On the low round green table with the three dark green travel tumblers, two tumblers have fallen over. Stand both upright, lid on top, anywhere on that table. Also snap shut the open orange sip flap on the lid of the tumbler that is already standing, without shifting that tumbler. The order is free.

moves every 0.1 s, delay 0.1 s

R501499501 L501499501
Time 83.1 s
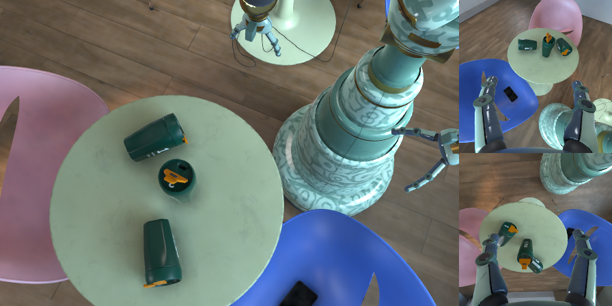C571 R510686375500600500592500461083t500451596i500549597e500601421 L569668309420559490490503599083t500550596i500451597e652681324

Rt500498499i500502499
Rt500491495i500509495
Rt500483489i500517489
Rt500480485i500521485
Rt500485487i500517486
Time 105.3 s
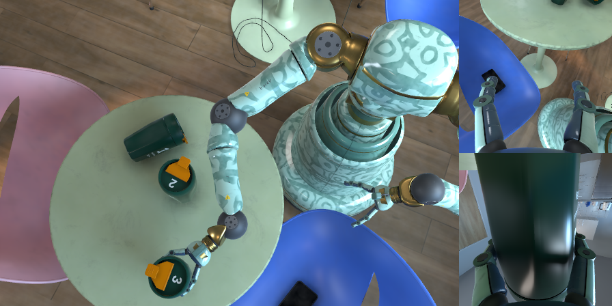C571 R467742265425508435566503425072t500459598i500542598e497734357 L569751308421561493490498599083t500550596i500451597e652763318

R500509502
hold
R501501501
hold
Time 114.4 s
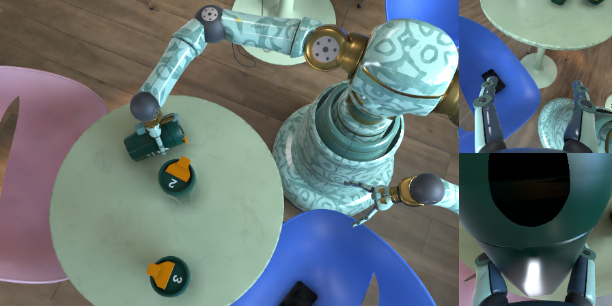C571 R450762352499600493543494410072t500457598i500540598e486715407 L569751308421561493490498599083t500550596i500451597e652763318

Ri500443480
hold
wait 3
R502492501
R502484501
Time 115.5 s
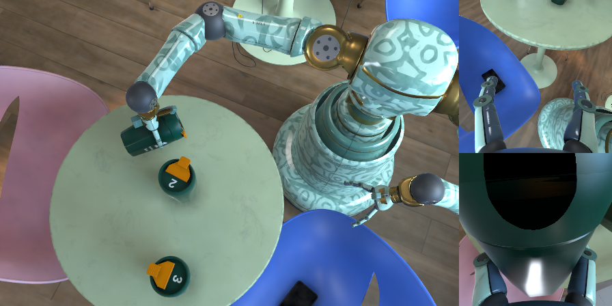C571 R450751353501600491541492409069t500460598i500540598e486713408 L569751308421561493490498599083t500550596i500451597e652763318

R496477507492511492500
R495480507491513491500
R495482505491513491500
R496484504491513491500
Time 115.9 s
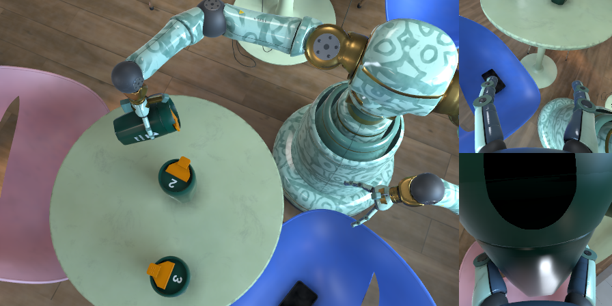C571 R448742355509598480525479406069t500460598i500540598e487712409 L569751308421561493490498599083t500550596i500451597e652763318

R496486502491513491500
R495487501491513491500
R495489499491513491500
R495490498491513491500
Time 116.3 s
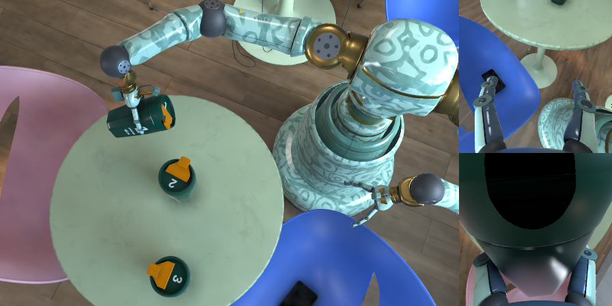C571 R445736355518591463499462407069t500460598i500540598e487711408 L569751308421561493490498599083t500550596i500451597e652763318

R495491496492513491500
R495492495492513491500
R495493494491513490500
R495493493491513491500
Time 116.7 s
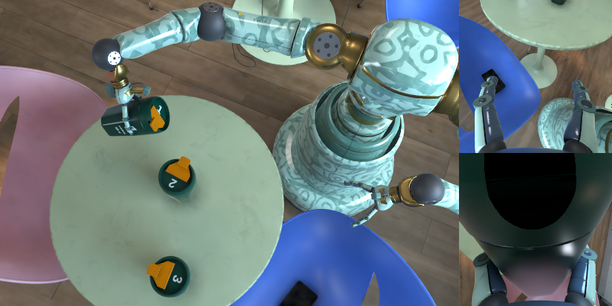C571 R442733353522582448475453415069t500460598i500540598e486712406 L569751308421561493490498599083t500550596i500451597e652763318

R494494492491513491500
R495496491491514491500
R495497490491514491500
R495497490491513491500e498500498
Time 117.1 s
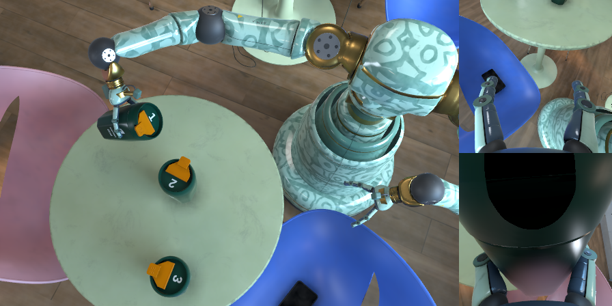C571 R439731348521571433452448430069t500459598i500540598e486713405 L569751308421561493490498599083t500550596i500451597e652763318

R495497488491513491500e499501497
R494497488491513491500e499502497
R494498488491513491500
R495498488491513491500
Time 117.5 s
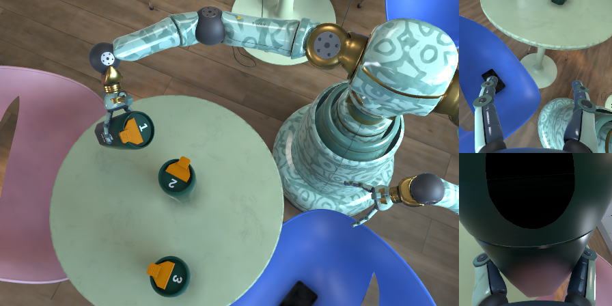C571 R437730343517560422434448446069t500460598i500540598e486713404 L569751308421561493490498599083t500550596i500451597e652763318

R495499487491513491500
R495500486491513491500
R495501485491513491500
R494501484491513491500
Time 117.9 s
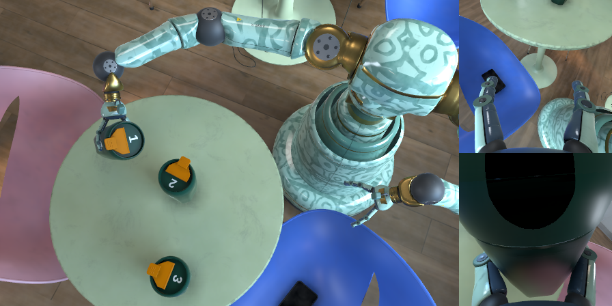C571 R433730336507545411416454470069t500459598i500540598e486715405 L569751308421561493490498599083t500550596i500451597e652763318

R494502482491513491500
R494503481491513491500
R494504480491513491500
R494506479491513491500
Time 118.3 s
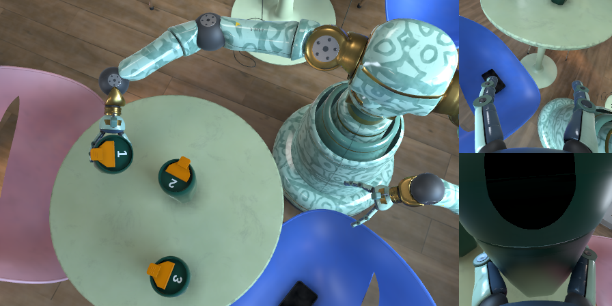C571 R430731329496535406408463491069t500459598i500540598e485717403 L569751308421561493490498599083t500550596i500451597e652763318

R494507477491513491500
R494508475491514491500
R494509473492514491500e500518478
R494510472492513491500
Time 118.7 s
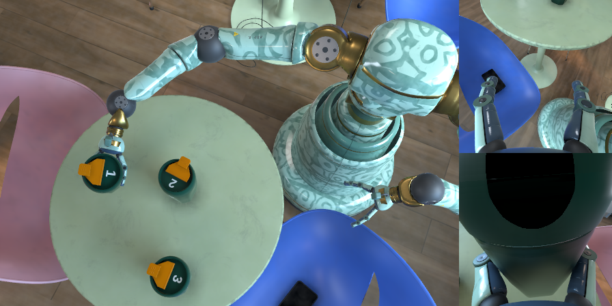C571 R426735316478522405404479517069t500459598i500540598e485722398 L569751308421561493490498599083t500550596i500451597e652763318

R493513471491513490500
R493513470491513491500
R495515476493510494500
R497516484496506496500
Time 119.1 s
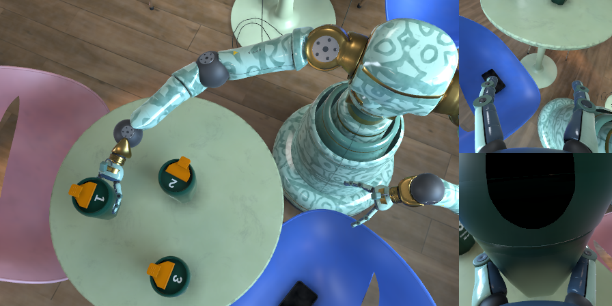C571 R422742303463515408407496537069t500459598i500540598e487730385 L569751308421561493490498599083t500550596i500451597e652763318

R500513492498503498500
R502509498
R502504501500500500500
hold
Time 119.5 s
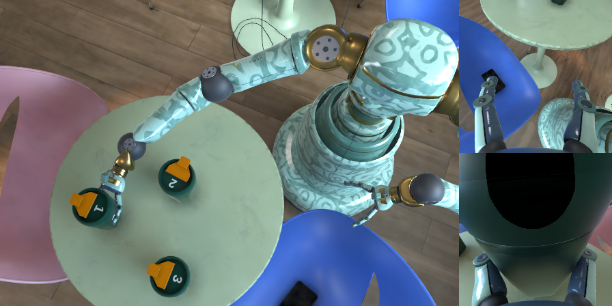C571 R421748300460513409409500541069t500460598i500540598e489734378 L569751308421561493490498599083t500550596i500451597e652763318

R502498501
hold
hold
hold
Rt500538495i500442480
R502497501
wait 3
R502499501
R502502502
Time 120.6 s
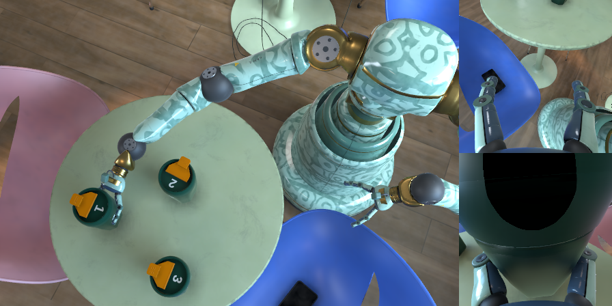C571 R421747300460513409409500540069t500459597i500540598e489734378 L569751308421561493490498599083t500550596i500451597e652763318

R502504502
R502504501
R503503501
R503504501
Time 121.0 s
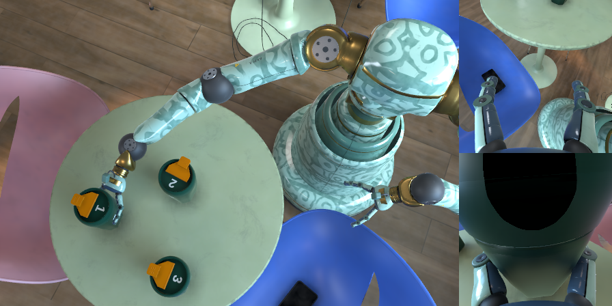C571 R421749300460513409409500541069t500459597i500540598e489735377 L569751308421561493490498599083t500550596i500451597e652763318

R502504501
R502504501
R502504501
R502498501
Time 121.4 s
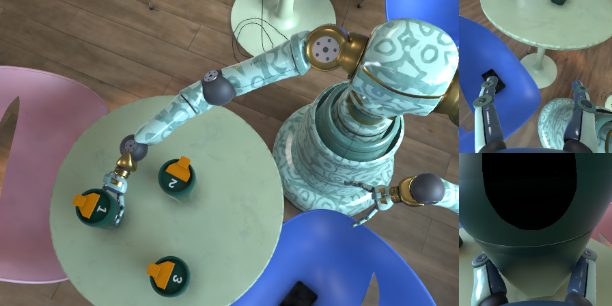C571 R422751300460513409409500540069t500459597i500540598e490736376 L569750308421561493490498599083t500550596i500451597e652763318

R501498501
hold
hold
hold
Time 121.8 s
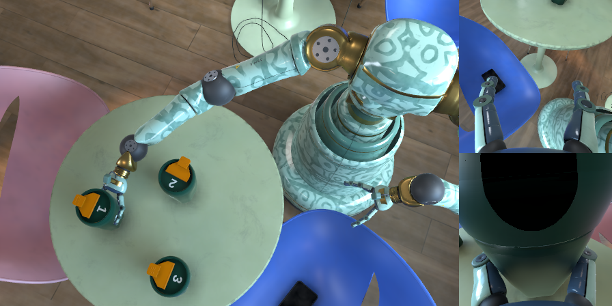C571 R422751300460513409409500540069t500459597i500540598e490736376 L569751308421561493490498599083t500550596i500451597e652763318

hold
Rt500535497i500446484
Rt500516502i500473500
Rt500499500i500500501
Rt500498500i500502500
Rt500497500i500504501
Rt500488496i500513496
Rt500486494i500515493
